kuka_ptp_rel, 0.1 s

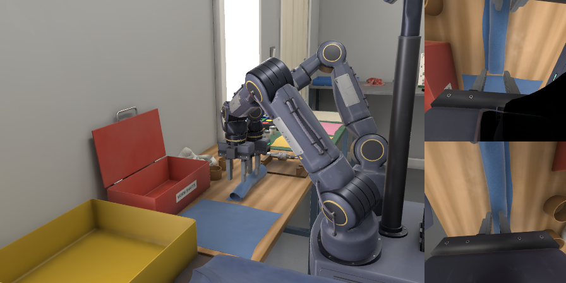R joints -13 27 5 104 -25 58 -58, 437 -130 57, 0 0 -100, 100 0 0, 16. L joints -23 39 14 90 -27 66 -41, 445 0 77, 0 0 -100, -100 0 0, 38. Torso joints 422. Camera -61 1112 560, 45 -85 -28, -89 -46 -4

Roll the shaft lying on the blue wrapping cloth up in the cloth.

R: PTP_REL {A1 0.07, A2 0.13, A3 -0.07, A4 0.26, A5 -0.11, A6 -0.41, A7 0.07}
